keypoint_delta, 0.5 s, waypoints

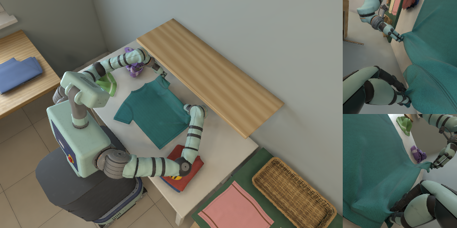R 115 1210 734, 24 95 22, -65 -1 76, 0, tips 12 30 105, 18 39 105, 3 40 105. L -48 1145 969, 32 89 32, -77 5 64, 0, tips 14 -37 105, 19 -49 105, 3 -41 106. Base. Camera 1276, 0 86 51, 100 0 0

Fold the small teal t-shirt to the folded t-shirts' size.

R479498482513496505507496511t506539477i497477485m501489493 L464490470502500500502500500t505461476i498524487m502514492 B500500500
